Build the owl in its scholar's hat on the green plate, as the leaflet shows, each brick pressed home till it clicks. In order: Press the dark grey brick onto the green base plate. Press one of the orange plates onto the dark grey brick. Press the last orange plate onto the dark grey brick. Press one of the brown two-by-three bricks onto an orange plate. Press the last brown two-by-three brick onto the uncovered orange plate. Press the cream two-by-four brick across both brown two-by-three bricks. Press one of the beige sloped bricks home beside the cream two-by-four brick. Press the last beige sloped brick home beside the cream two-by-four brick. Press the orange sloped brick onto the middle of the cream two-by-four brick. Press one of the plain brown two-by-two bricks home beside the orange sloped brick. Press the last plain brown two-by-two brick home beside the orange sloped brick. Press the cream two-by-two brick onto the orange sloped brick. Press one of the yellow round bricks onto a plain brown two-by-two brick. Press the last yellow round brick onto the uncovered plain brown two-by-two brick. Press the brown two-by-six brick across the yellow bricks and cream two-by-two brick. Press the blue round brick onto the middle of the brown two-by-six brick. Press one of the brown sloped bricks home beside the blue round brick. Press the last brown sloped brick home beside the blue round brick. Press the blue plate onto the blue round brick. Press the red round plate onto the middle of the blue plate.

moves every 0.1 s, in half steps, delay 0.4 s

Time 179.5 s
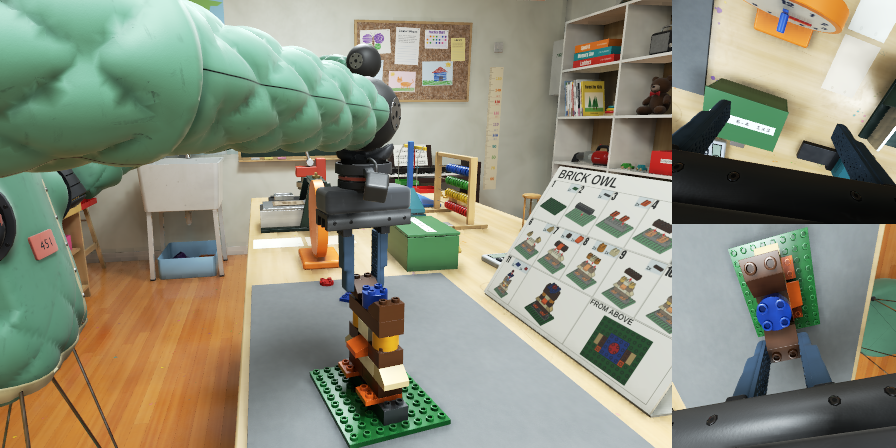C512 R507553392500600500406500467031e445493282 L517519552500600500474500597110e405487608

R497514500
R497506500
R497498500
hold
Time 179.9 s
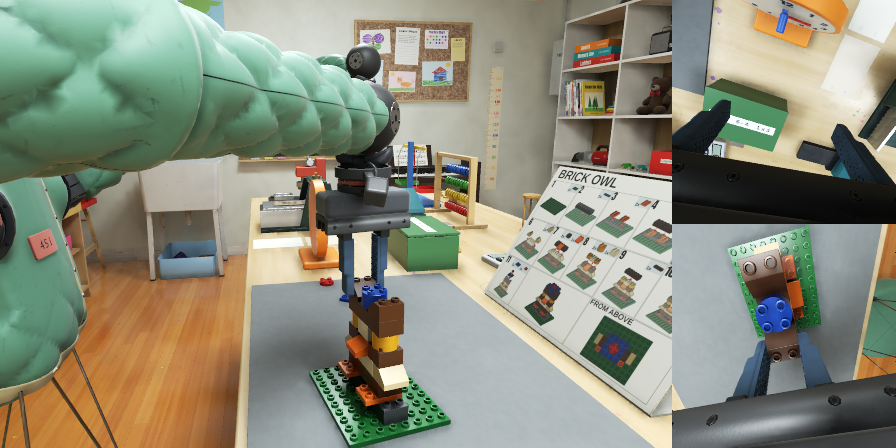C512 R507554392500600500406500467031e445494282 L517519553500600500474500597110e405487608

R497496500
Re507490510
hold
hold
R499496501500500500540
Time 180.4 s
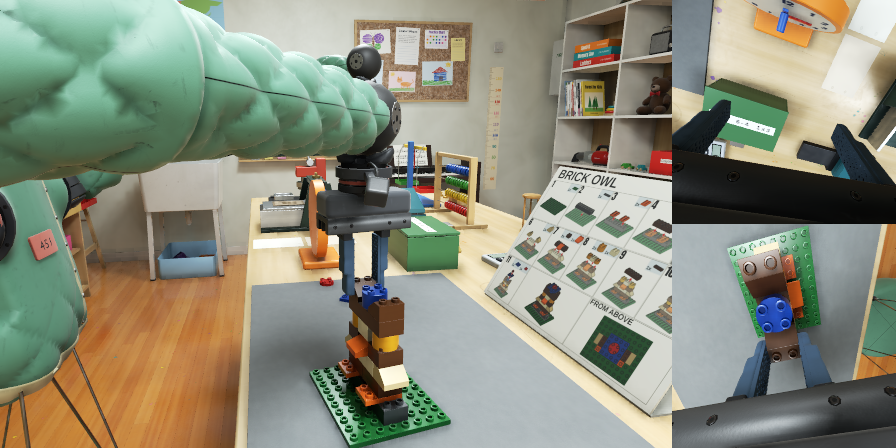C512 R507554392500600500406500467031e445494282 L517519553500600500474500597110e405487608

R499496501500500500540
R496496502500500500540
R496498502500500500524
hold
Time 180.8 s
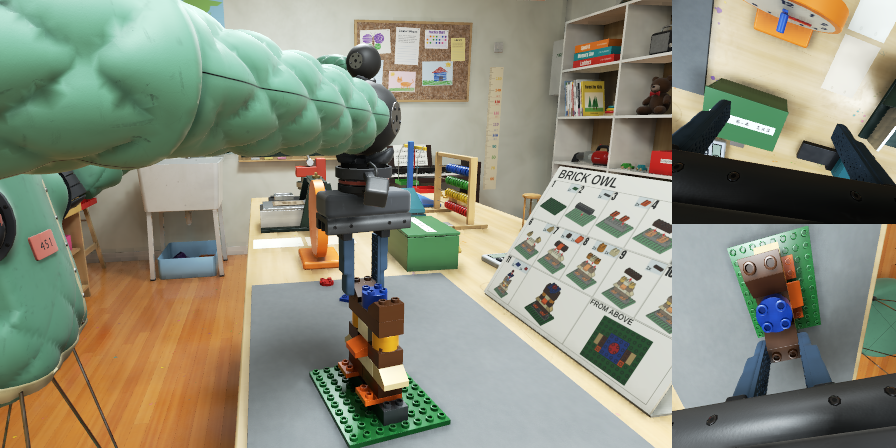C512 R507554392500600500406500467031e445493282 L517519553500600500474500597110e405487608

hold
R499498504
R498510517500496500500
R498524537500490500500
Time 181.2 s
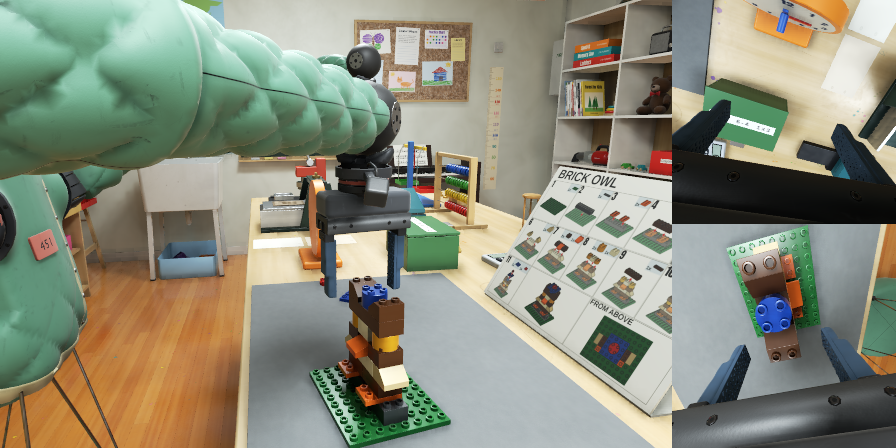C512 R507554392500600500406500467078e445493282 L517519552500600500474500597110e405487608

R502532571499480499500
R504536603499470499500e580466587
R503538627500464500500e593464608
R502538637500460500500e596472619
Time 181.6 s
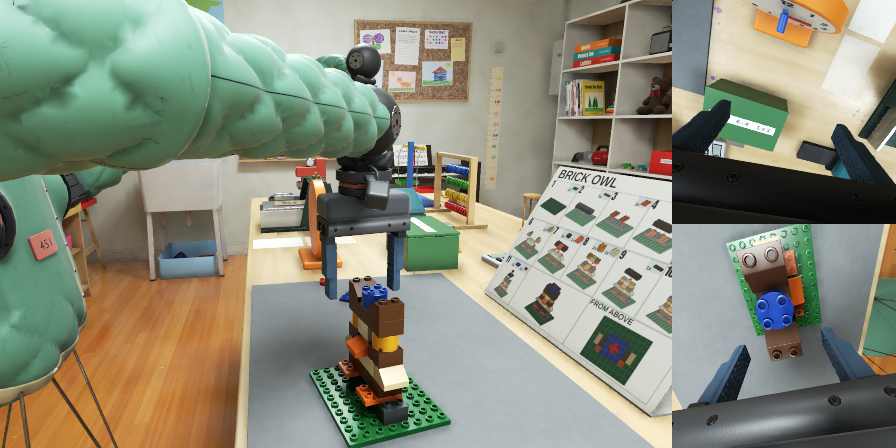C512 R507555393500600500406500466078e446493283 L517519552500600500474500597110e405487608

R502538640501458499500e594484628
R502538643501458499500e591492636
R503536641503460500500e582500637
R505532640503460500500
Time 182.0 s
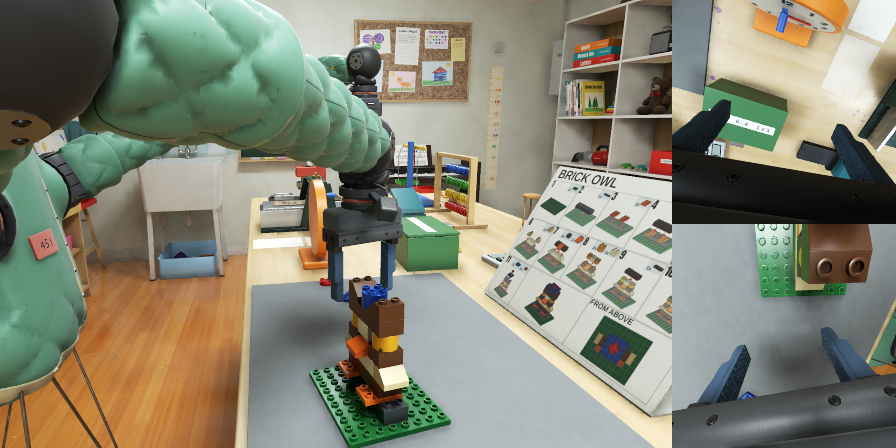C512 R508563413499600499414499449078e459487298 L517519553500600500474500597110e405487608

R503528630501462499500
R501522615501466499500
R501514583501474499500
R503508552503484500500e524512559
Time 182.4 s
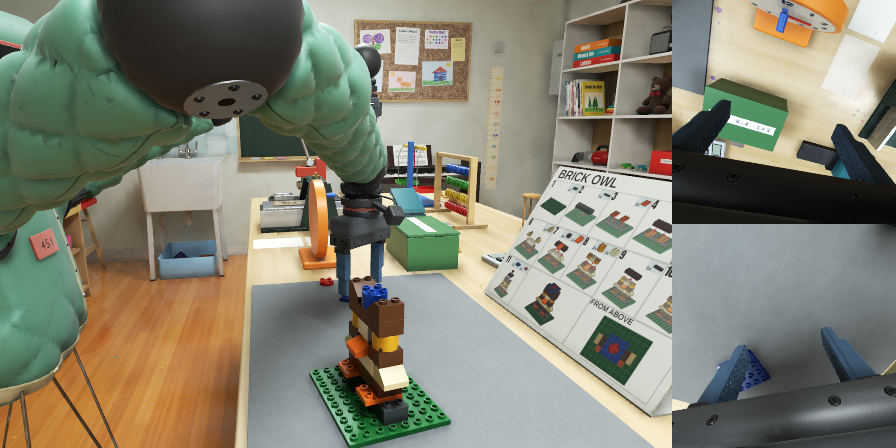C512 R510573446499600499436499423078e477483325 L517519553500600500474500597110e405487608

R502500524e513508532
R499496504501498499500
hold
R499498499
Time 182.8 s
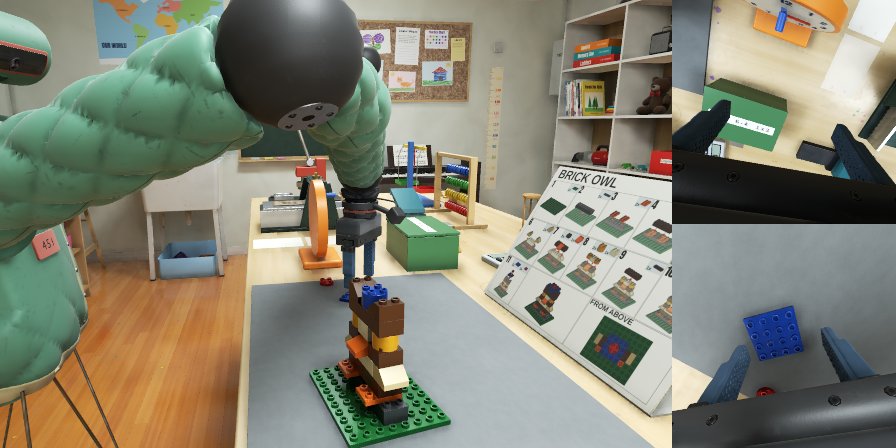C512 R510577466499600499453499412078e487485347 L517519553500600500474500597110e405487608

hold
hold
R498498496
R500498494
